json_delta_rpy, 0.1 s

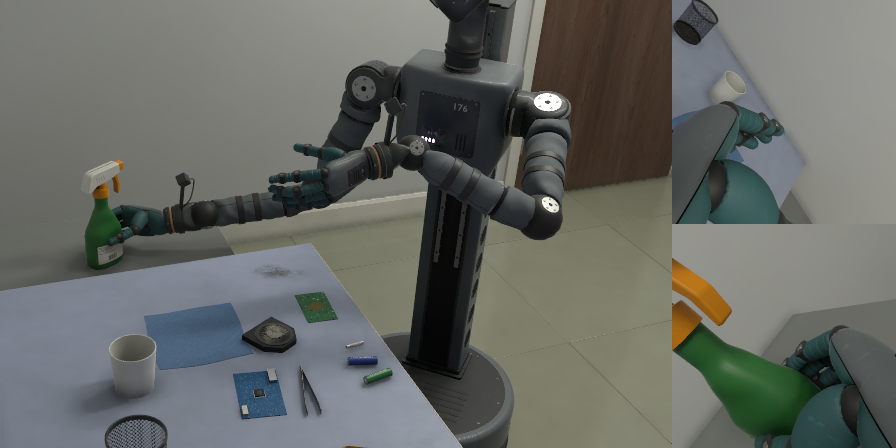R 398 -644 66, 92 -33 -19, -34 -94 2, 44, tips 15 13 124, 20 72 125, 3 73 126, -13 73 122, -28 87 110. L 489 -180 378, 6 -99 -9, -99 -8 15, 96, tips 15 12 123, 21 -104 125, 4 -106 125, -13 -107 121, -28 -105 102. Camera 1826 418 1078, -82 -31 -48, -38 92 6

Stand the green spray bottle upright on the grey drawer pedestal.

{"right": {"grip": 0.30, "thumb": {"thumb_x": -1.2, "thumb_y": -10.0, "thumb_z": 6.0}, "index": {"index_x": 0.4, "index_y": 5.3, "index_z": 2.0}, "middle": {"middle_x": 0.4, "middle_y": 3.1, "middle_z": 0.4}}, "left": {"position": {"x": 0.2, "y": -0.3, "z": -0.2}}}
